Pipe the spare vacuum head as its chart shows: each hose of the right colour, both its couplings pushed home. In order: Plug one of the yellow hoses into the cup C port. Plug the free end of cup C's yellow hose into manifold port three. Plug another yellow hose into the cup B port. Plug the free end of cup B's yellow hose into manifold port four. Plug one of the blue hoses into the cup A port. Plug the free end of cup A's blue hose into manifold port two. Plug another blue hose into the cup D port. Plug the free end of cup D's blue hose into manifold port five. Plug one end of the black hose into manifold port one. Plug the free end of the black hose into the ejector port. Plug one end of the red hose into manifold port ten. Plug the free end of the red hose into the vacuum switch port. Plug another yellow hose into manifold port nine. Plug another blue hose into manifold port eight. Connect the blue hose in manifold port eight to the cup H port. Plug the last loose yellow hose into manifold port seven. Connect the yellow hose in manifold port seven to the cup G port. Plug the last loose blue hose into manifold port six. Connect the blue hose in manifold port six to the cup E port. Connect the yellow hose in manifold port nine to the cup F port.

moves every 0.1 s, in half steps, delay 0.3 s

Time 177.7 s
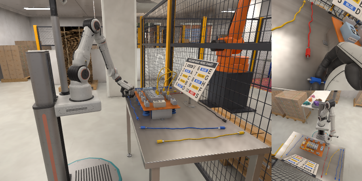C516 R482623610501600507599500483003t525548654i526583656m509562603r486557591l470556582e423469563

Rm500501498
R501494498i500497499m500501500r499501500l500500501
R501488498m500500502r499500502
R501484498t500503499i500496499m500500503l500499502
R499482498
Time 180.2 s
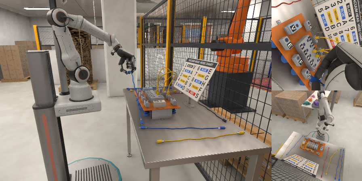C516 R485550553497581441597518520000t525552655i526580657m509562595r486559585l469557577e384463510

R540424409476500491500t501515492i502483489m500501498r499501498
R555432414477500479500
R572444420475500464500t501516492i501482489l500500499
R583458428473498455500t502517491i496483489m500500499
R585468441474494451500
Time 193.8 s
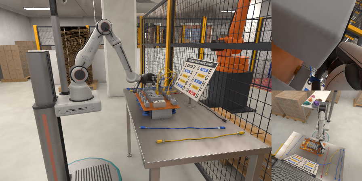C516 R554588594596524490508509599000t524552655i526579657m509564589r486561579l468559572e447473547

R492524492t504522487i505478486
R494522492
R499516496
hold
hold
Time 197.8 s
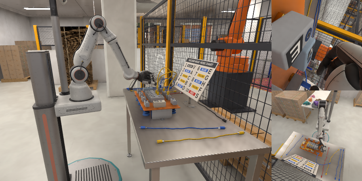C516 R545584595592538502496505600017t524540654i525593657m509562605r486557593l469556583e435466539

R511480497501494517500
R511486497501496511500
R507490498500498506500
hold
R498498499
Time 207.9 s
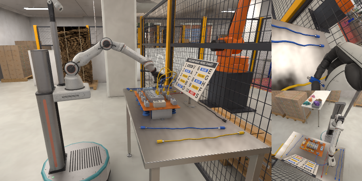C516 R557603647522597485561499579000t525551654i526578657m509562595r486559585l470557577e433492610

R429404451489472488500t502515493i503485491r500501499l500501499
R428404446487472488500
R427408444487474488500t502516492i503483490m500500499r500501499
R428410438487474488500
R430414432487476486500t501517491i500483489m500500498r499500499l500500499
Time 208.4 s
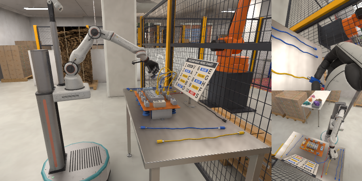C516 R540576636540590484536500593000t525551655i527578657m509563594r486559584l469558576e411472603

R435418423488480484500
R440428410486484484500t502519490i500482488r500501498
R454438399486486484500
R476460387488494482500
R500482377490502483500t503521489i504481488m500500499l501501499
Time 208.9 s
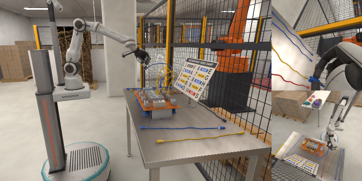C516 R523552618558580486515507599000t525551655i529578657m509563592r485559583l469558575e385461597

R519508376494506486500
R530526380498512487500t503522488i504480487m500501498r499500499
R539554395502516486500
R542574410506518487500t503523487i504479486r499501499l500500499
R543586431507520490500
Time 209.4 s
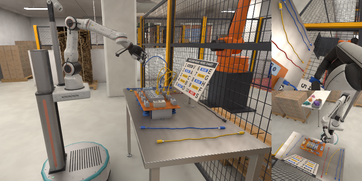C516 R522545588571568482514511598000t525551655i527578657m509563591r486560581l469559574e383461593

R538586446509520492500
R527572462506518493500
R517550476504514493500
R507524490t503524487i505478486m500500499r500500499l500500499
hold
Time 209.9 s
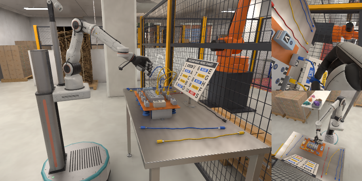C516 R533563568574563476529503596000t525551655i526578657m509564590r485561581l469559573e396466585

hold
hold
R498500501
hold
hold
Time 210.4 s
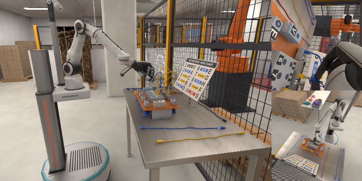C516 R536570565574561472535500594000t525551655i526578657m509564589r485561580l468559572e401468583

hold
R499500502497500495500
R501502502495500488500
R501508502493498481500
R502512501488498476500
R504518499486498469500
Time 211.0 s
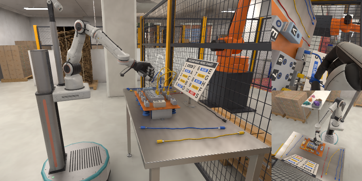C516 R536570565575559471535500594000t525551655i526578657m509564589r485561580l468559572e401468583

R508522500485498466500
R509530496486500469500
R509536496487500473500
R505538497492500483500
R502534501
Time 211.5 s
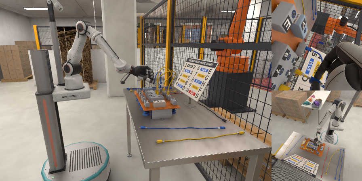C516 R539574565588535467534502594000t525551655i526578657m509564589r485561580l468559572e408472581

R499518502
hold
hold
hold
hold
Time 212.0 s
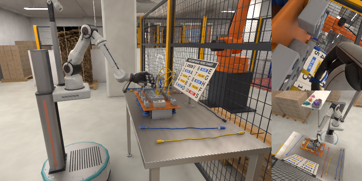C516 R540581564591525466535503594000t525551655i526578657m509564589r485561580l468559572e414477578

hold
R498498501
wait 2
R494510498
R493520496
R495524496
R498520499
R498514501
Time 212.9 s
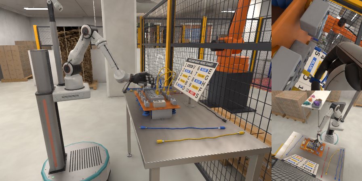C516 R540583564591525466535503594000t525551655i526578657m509564589r485561580l468559572e415478577

R498506501
R498504501
R498504499
R494504500
R490504499
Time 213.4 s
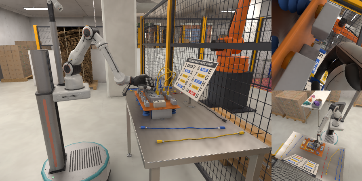C516 R540587564591525466535503594000t525551655i526578657m509564589r485561580l468559572e417480576

R492508500
R498510499
R498512499
R496514499
hold
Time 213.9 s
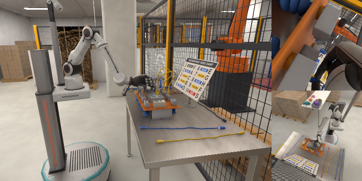C516 R539587564591524466535503594000t524551655i526578658m509564589r485561580l468559572e417480576

hold
hold
R501506498
R502498499
R504492499
R504486501
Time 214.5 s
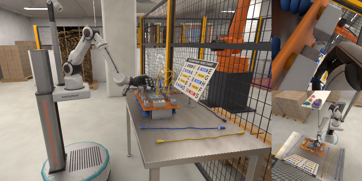C516 R539587564591525466535503594000t523551655i526578657m509564589r485561580l468559572e418480576

R502488501
hold
hold
hold
R499502502
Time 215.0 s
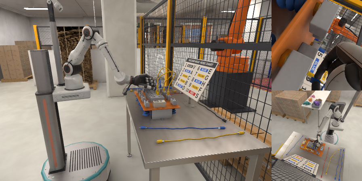C516 R540586563591525466535503594000t524551655i526578657m509564589r485561580l468559572e417479577

R501506504
R499508504
R498504501
R494502500
R492502500
R494504500
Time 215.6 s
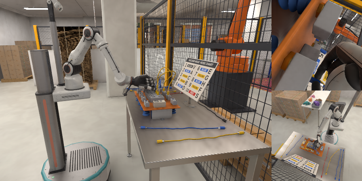C516 R541587564591525466535503594000t524551655i526578657m509564589r485561580l468559572e418480576

R498508501
R498508501
R496508501
R496508501
hold
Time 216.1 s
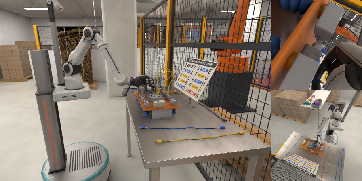C516 R540588564591525466535503594000t524551655i526578658m509564589r485561580l468559572e418481576

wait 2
R496506499t505524486
R494508498
R492510498
R490514497
R495518496
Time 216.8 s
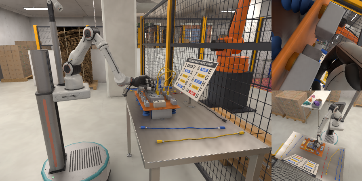C516 R540588564591525466535503594000t524551655i526578658m509564589r485561580l468559572e419481576

R499520498
R497522497
R492524498t504523487i505477485
hold
R496518499
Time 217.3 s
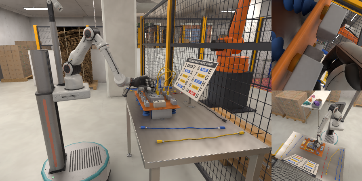C516 R540589564591524466535503594000t523551655i526578658m509564589r485561580l468559572e419481575

hold
hold
R496510499
R494502500
R494496500
R494492500
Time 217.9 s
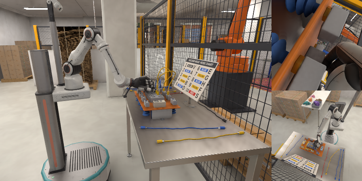C516 R540590563591524466535503594000t522552655i526578658m509564589r485561580l468559572e420482575

R494492500
hold
hold
R496498499
R497506497
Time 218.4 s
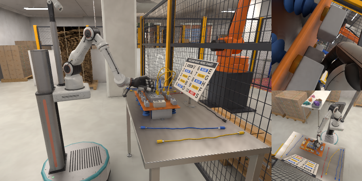C516 R540590564591525466535503594000t524551655i526578658m509564589r485561580l468559572e419481576

R499510498
R499512498
R496512499
R494512498
hold
R496512499
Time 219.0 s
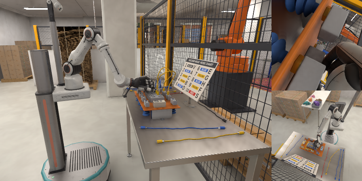C516 R540590563591524466535503594000t523551655i526578658m509564589r485561580l468559572e420482575

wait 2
R496504501t502512494i502488493
R494496500t500499500i500499500
Ri500501500
R496496501t500498500i500502500
Rt500498500i500502500
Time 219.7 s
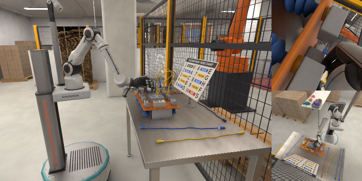C516 R540590564591525466535503594000t523551655i526578658m509564589r485561580l468559572e419481576

R496496501t500497500i500503500
R484496506t501493500i499509499m500499506r500499502l501498504
R472494511t500489501i498512499m500499508r500497509
R465488513t501493500i499510499m500500508r500499507l501498508
R461480512501498502500m499500508r500499503l501499506
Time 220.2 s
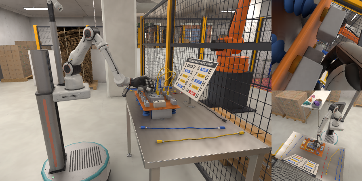C516 R538589564590525466535503594006t523547655i526584658m509563591r485561580l468558573e418480576

R457470506508498515500t501500499m499499507r500500503
R450462500515498527500m500499506l501500502
R443458490517498534500r500500503l501500502
R438460482515502535500i500499500r500500503l501500502
R447466481510504530500r500500503l500500502
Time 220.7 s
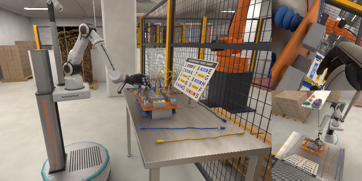C516 R527584566588536469533501594017t524540655i525594657m509562604r486558589l469556581e407472579

R464478488507504521500
R481490493504504514500r500499502l501499501
hold
hold
R500498500
